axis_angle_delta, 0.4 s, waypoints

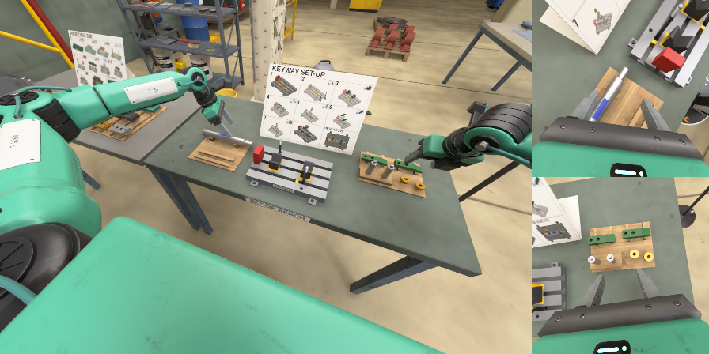R 639 -262 172, 47 3 -88, 7 -100 0, 60. L 652 387 113, 18 -39 -90, -92 -40 -1, 80. Base. Camera 126 28 564, 59 23 -78, 36 -93 0

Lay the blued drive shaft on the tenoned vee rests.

right position: 0.0 0.0 0.0
left position: 2.6 8.7 -1.3; rotation: 0.03 0.02 -1.00 23.2
